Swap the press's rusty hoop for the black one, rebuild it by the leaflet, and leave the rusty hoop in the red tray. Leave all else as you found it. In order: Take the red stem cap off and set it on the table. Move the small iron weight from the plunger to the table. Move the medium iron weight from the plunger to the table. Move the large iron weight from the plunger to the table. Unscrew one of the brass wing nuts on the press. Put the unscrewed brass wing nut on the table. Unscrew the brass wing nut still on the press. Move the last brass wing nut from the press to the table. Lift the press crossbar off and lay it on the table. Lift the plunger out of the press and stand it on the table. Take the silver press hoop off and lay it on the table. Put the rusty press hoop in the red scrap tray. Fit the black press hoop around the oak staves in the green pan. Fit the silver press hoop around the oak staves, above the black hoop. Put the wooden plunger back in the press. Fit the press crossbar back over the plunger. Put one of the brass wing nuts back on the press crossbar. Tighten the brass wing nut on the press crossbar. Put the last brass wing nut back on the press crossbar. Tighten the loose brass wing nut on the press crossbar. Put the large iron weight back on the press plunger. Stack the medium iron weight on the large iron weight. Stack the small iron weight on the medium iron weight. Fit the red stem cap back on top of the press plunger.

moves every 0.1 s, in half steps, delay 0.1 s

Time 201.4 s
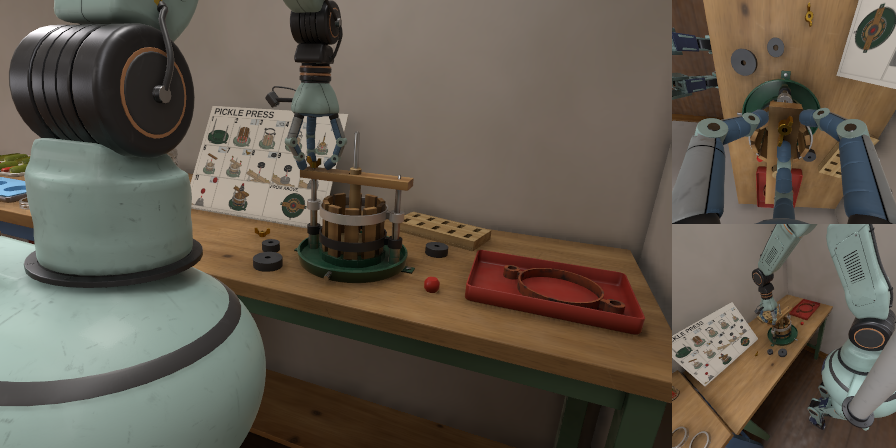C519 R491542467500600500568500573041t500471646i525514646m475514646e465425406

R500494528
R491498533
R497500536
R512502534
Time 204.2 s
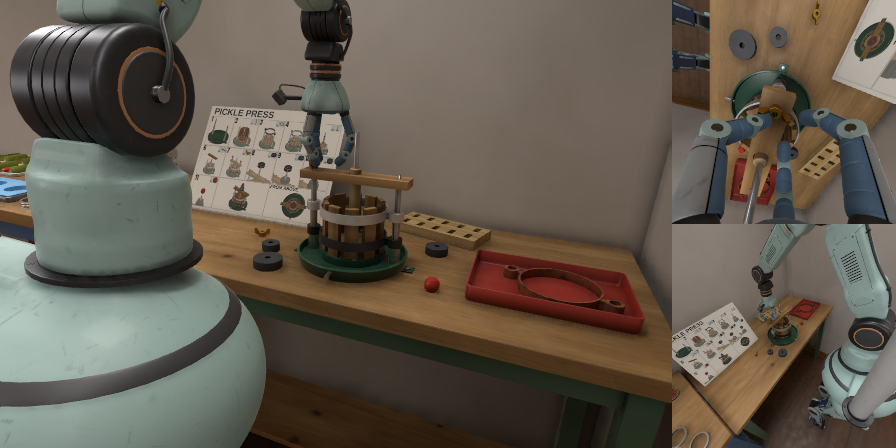C519 R494540469500600500560500580039t500475645i525514646m475514646e466426407

R485502538t500497501
R505502539
R523502527
R532502515t500504499
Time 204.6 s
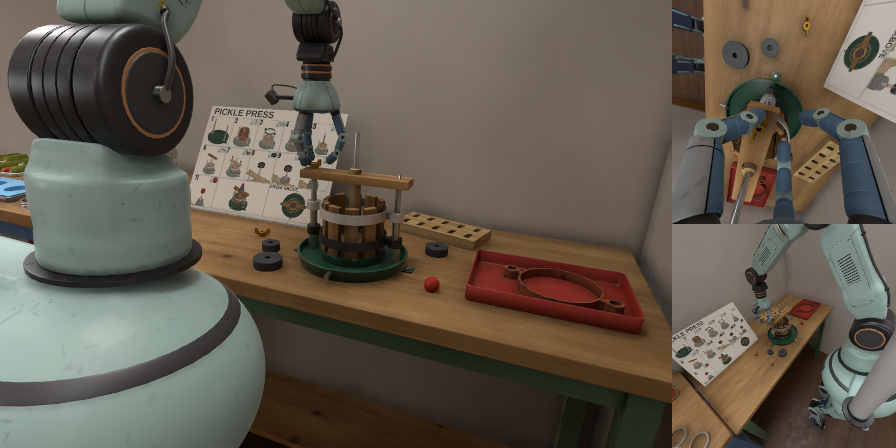C519 R491541476500600500560500580044t500467648i525514646m475514646e466428411

R537500497t500505499
R535500481t500506498
R523500465t500504499
R505500460t500503499
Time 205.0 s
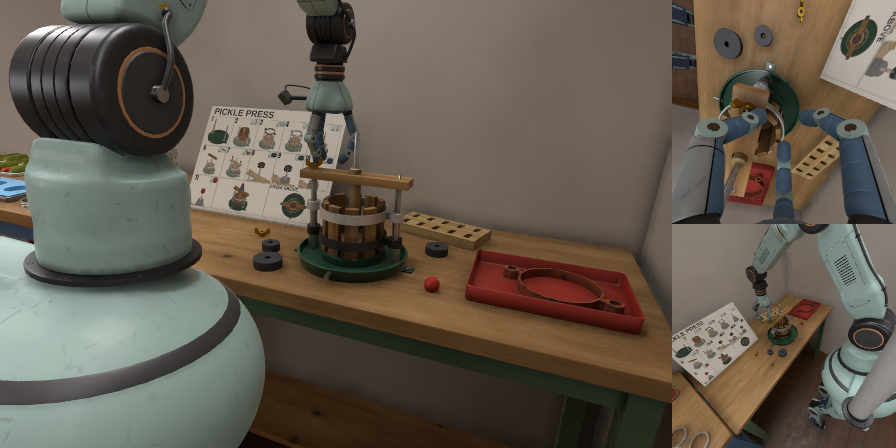C519 R498541476500600500560500580042t500470647i525514646m475514646e469429412

R487502464
R471502474
R463500491t500495502
R461500507t500494502
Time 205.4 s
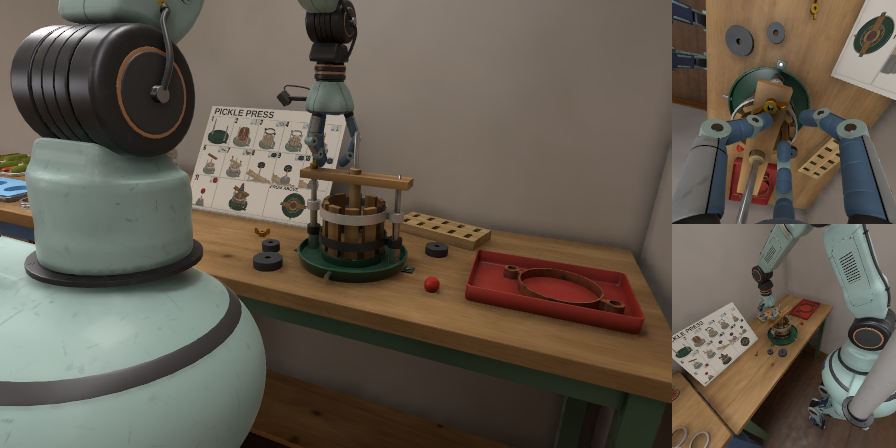C519 R496541470500600500560500580038t500477645i525514646m475514646e467426407

R468502524t500493502
R481506536t500494502
R501504536
R518500531
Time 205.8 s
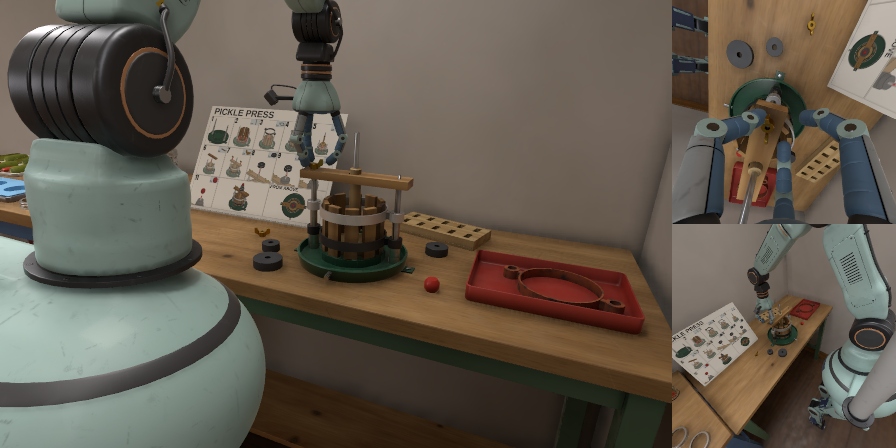C519 R491541473500600500560500580043t500468647i525514646m475514646e465427409

R532500516t500503500
R538500503t500505499
R534502485t500506499
R529502468t500506498
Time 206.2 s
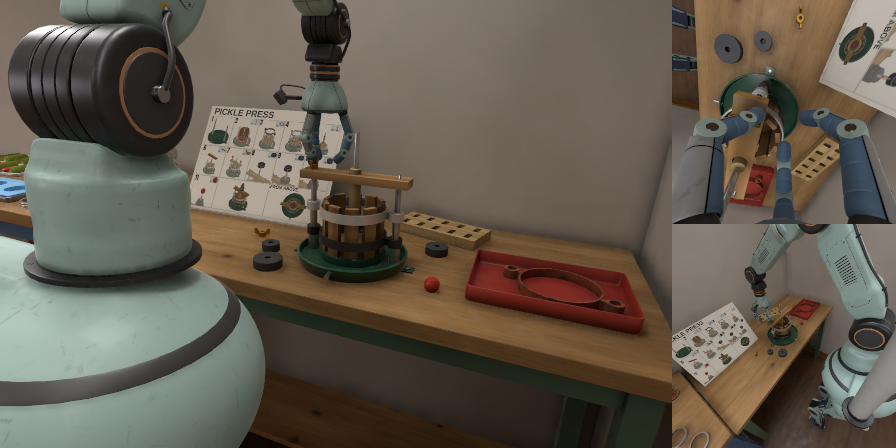C519 R495541478500600500560500580044t500467648i525514646m475514646e468430412

R515500468
R502500472
R493502479t500497501
R491502481t500494502
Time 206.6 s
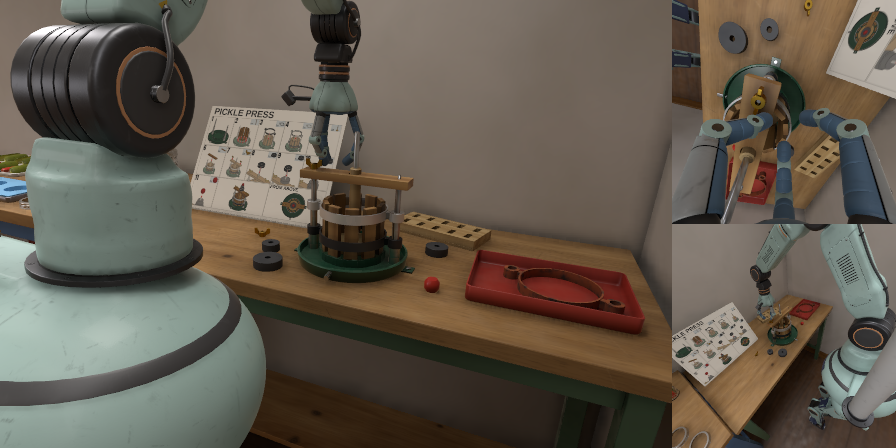C519 R499541473500600501560500580037t500477645i525514646m475514646e469428409

Rt500492502
Rt500490503
Rt500489503
Rt500488504
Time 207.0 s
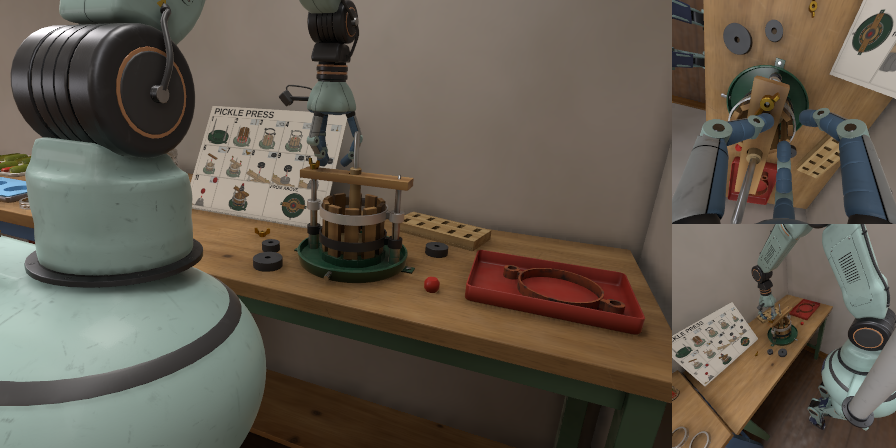C519 R498541471500600500560500580037t500478644i525514646m475514646e468427408

Rt500487504
Rt500486504
Rt500486503
Rt500486503
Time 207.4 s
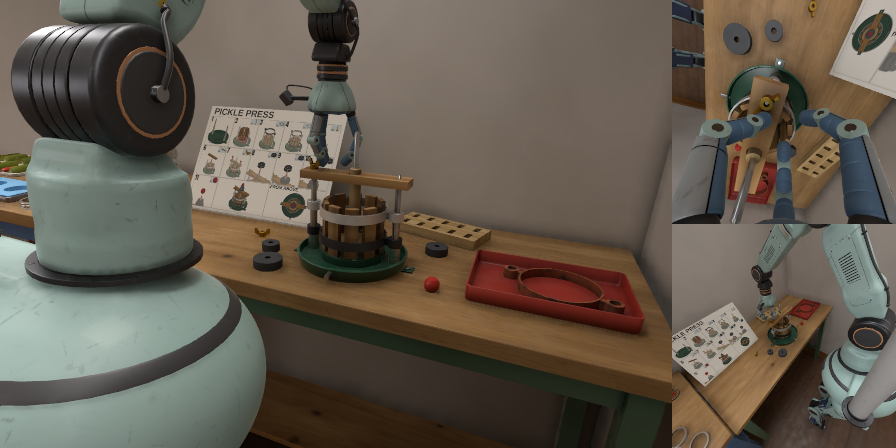C519 R498541471500600500560500580038t500476646i525514646m475514646e468427408

R496504497t500486503
R503504506t500486503
R506498513t500486503
R503486508
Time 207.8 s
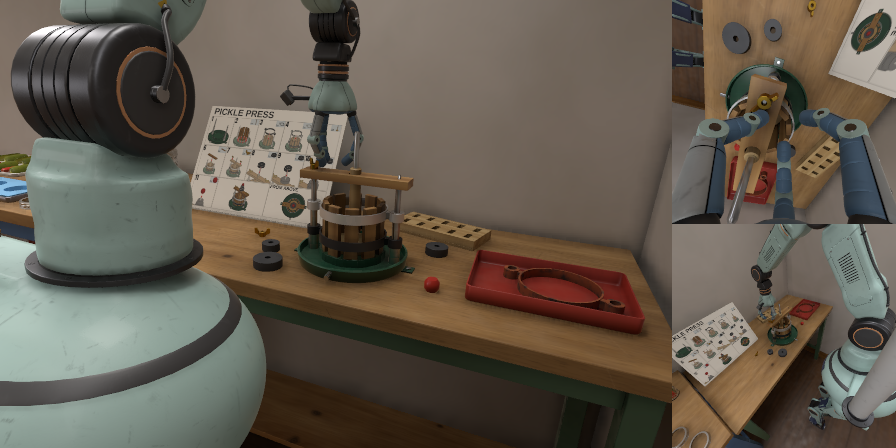C519 R499541472500600500560500580042t500470647i525514646m475514646e469428409

R500466502500498500500t500494501
R496446499500492500500t500499500
R490442503500482500500t500506499
R474454513500464500500t500510498
